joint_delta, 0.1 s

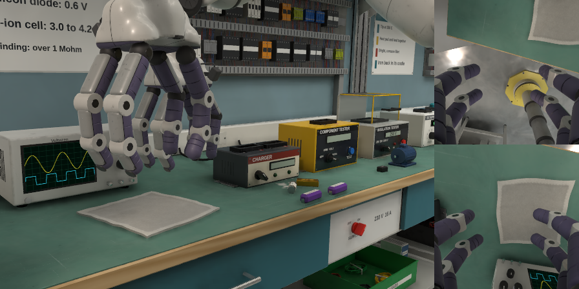R joints -42 144 34 104 -56 65 165, 673 -391 921, -1 -2 -100, 56 83 -2, 118, tips 29 -77 235, 29 67 235, -29 67 235, -29 -66 235. L joints 98 5 -80 80 -84 102 -45, 671 -73 986, 0 0 -100, -52 -86 0, 119, tips 29 78 235, 29 -67 235, -29 -67 235, -29 67 235. Torso joints 535. Camera 535 566 1103, 6 -98 -16, -100 -6 1

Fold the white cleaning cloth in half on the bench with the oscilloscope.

R451524551478488494535481t500510500i500488500m500488500r500512500 L500501501501500498500481t500490500i500512500m500512500r500488500
